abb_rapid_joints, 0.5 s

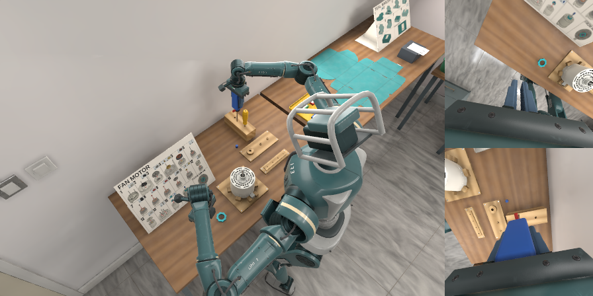R joints 101 40 -94 76 -82 95 -40, 549 -254 1064, 0 1 -100, 97 -24 0, 42. L joints 119 82 -101 128 -76 101 -127, 321 331 1079, 0 0 -100, 10 -99 0, 9. Torso joints 423. Base. Camera -11 625 2147, 35 -46 -82, -83 -56 -4
T_ROB_R: MoveAbsJ [100.9,40.3,-94.1,75.9,-82.1,94.7,-40.5], vmax, fine, tool0;
T_ROB_R: g_MoveTo 41.8;
T_ROB_L: MoveAbsJ [118.7,82.0,-101.2,128.0,-75.9,101.0,-127.2], vmax, fine, tool0;
T_ROB_L: g_MoveTo 8.6;
Set_torso [422.8];
Set_base [0.0,0.0,0.0];

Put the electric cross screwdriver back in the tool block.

T_ROB_R: MoveAbsJ [96.5,35.6,-96.7,54.3,-84.0,90.4,-56.0], vmax, fine, tool0;
T_ROB_R: g_MoveTo 31.9;
T_ROB_L: MoveAbsJ [119.0,82.1,-101.0,128.0,-75.7,101.3,-127.2], vmax, fine, tool0;
T_ROB_L: g_MoveTo 9.3;
Set_torso [421.0];
Set_base [-0.1,-0.1,0.0];
